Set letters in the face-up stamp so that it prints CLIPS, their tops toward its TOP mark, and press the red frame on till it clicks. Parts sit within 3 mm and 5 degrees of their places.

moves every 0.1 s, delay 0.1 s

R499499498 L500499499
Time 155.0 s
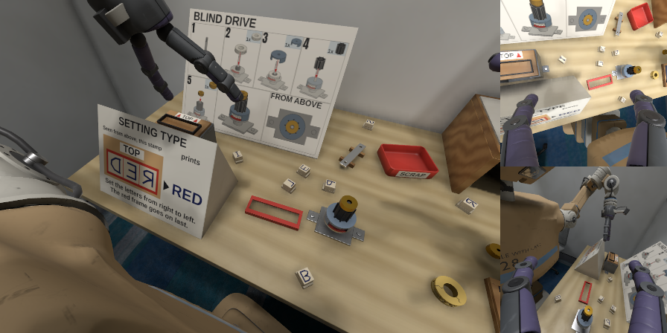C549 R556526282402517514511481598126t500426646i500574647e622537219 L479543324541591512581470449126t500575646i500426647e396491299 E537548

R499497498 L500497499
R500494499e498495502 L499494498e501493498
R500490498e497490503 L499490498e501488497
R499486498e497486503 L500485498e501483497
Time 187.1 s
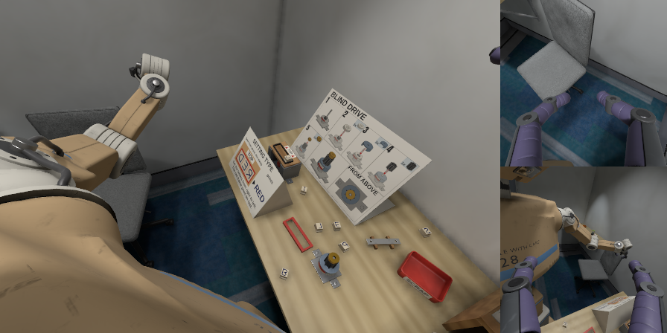C549 R560526287403517514510481598126t500426646i500574647e620535226 L407614415450579536559501581037t500527646i500473646e425580329 E537548

L501498497500500500500 B502507525
B501503512
B502501508
B504502515
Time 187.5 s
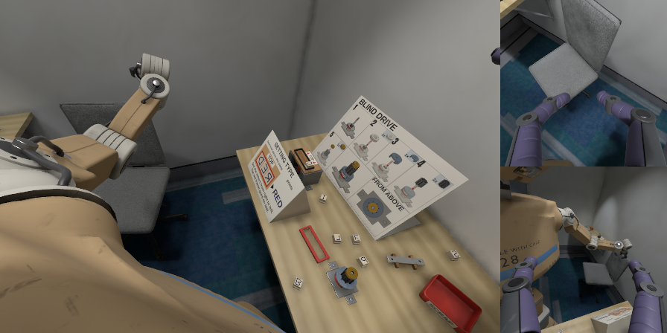C549 R560526286403517514510481598126t500426646i500574647e620535226 L407614415450579536559501581037t500527646i500473646e424581329 E537548

B506504527
B509506539
B512508551
L499499500 B513510560
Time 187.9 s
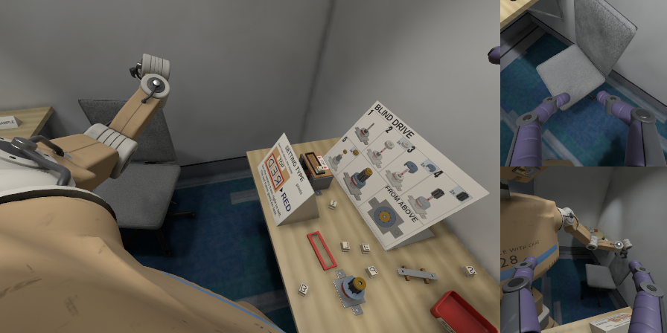C549 R560526287402517514511481598126t500426646i500574647e619535227 L406613416450579536559501581037t500527646i500473646e424580330 E537548

B515511568
B517512573
B517512576
B517513578
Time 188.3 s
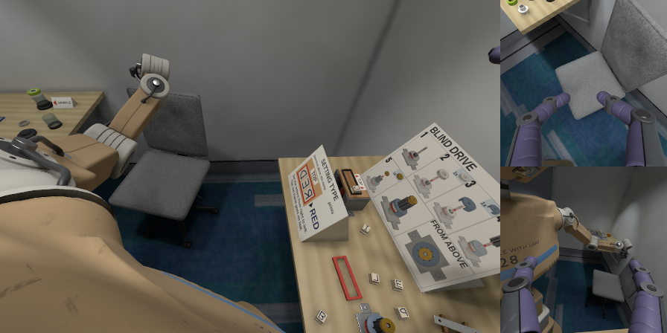C549 R560526287402517514511481598126t500426646i500574647e619535227 L406613416450579536559501581037t500527646i500473646e424580330 E537548

B517512575
B516511570
B514511564
B513509556
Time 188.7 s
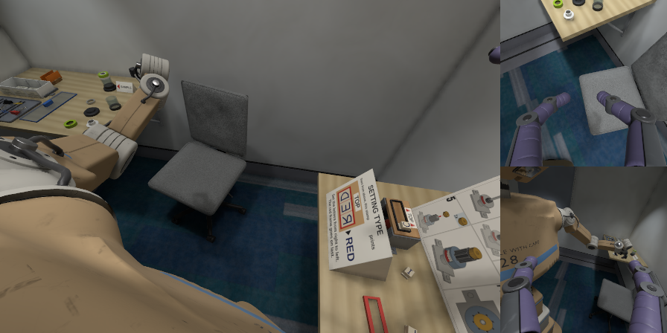C549 R560526287402517514510481598126t500426646i500574647e620535226 L406614416450579536559501581037t500527646i500473646e424580329 E537548

B510507545
B507505534
B505503521
hold
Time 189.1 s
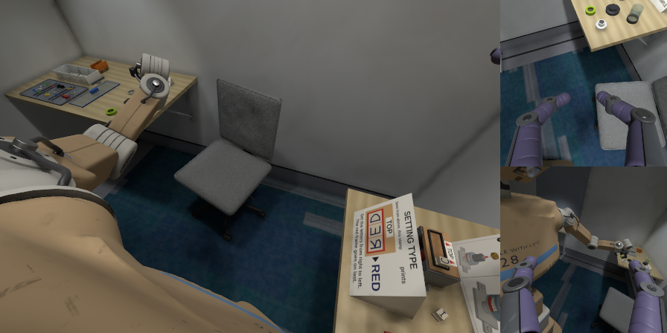C549 R560526286402517514510481598126t500426646i500574647e620535226 L407614415450579536559501581037t500527646i500473646e424580329 E537548

hold
hold
hold
hold
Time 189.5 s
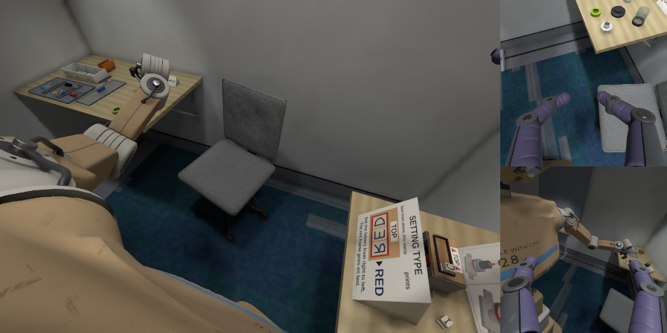C549 R560526287402517514511481598126t500426646i500574647e620535226 L407613416450579536559501581037t500527646i500473646e424580330 E537548

hold
hold
hold
hold
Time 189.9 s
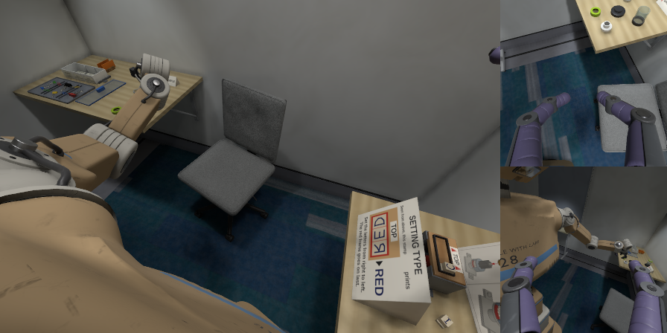C549 R560526287403517514511481598126t500426646i500574647e620535226 L407614416450579536559501581037t500527646i500473646e425580330 E537548

hold
E497500
E480500
E451501
E417501
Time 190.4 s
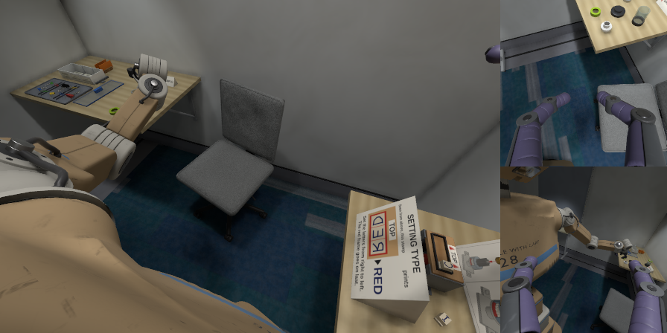C549 R559526288402517512509481598126t500426646i500574647e620535229 L403614414450579535557501582037t500527646i500473646e422580328 E536548

E387502
E369502
E368502
E382501
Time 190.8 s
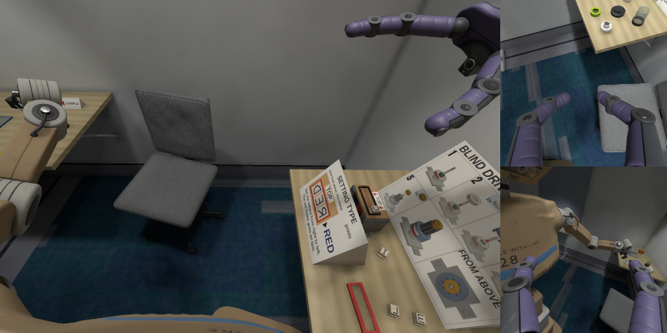C549 R530526307406517471468481593126t500426646i500574647e610535278 L336613358440579511519501598037t500527646i500473646e389580288 E512549

E409501
E446501
hold
hold
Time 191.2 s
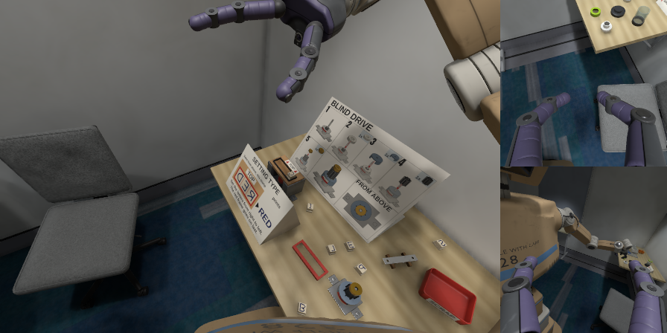C549 R495526313427517434432481571126t500426646i500574647e580535320 L298613278441579485476501597037t500527646i500473646e375580237 E487549

hold
hold
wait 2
R506510500501501499500t500507500i500493500
R510522502502502497500t500512500i500488500e515505499
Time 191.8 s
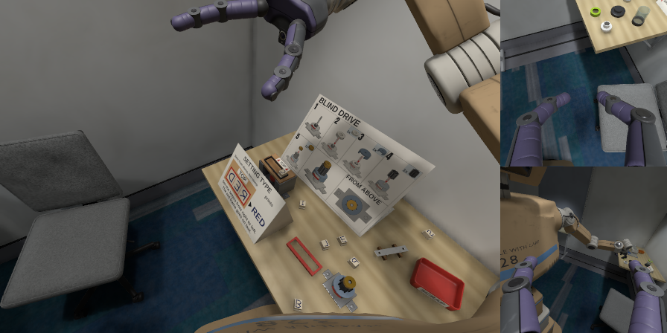C550 R492526313429517432430481569126t500426646i500574647e577535322 L296613272441579483473501596037t500527646i500473646e375580233 E485549

R515534503502504495500t500511500i500489500e527510495
R519543503503505494500t500509499i500490499e533511493
R522550504503505493500t500507500i500489500e533509490
R523553504503506492500t500506500i500489500e530511490
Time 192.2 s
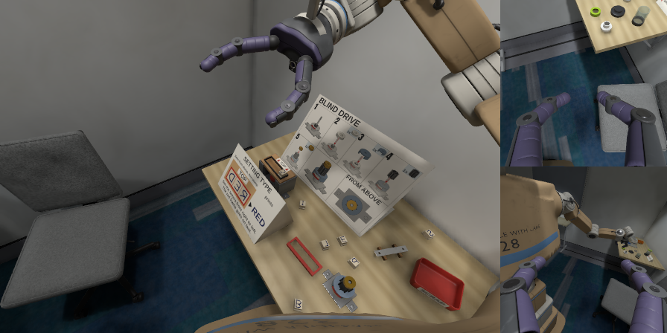C550 R498540315427524437432483572106t500438646i500561647e588540320 L296613272441579483473501596037t500527646i500473646e375580233 E485549

R524553503503507491500t500506500i500488500
R525553503503507491500t500506500i500489500
R527554502503507490500t500507500i500489500
R527553501503507490500t500507500i500488500
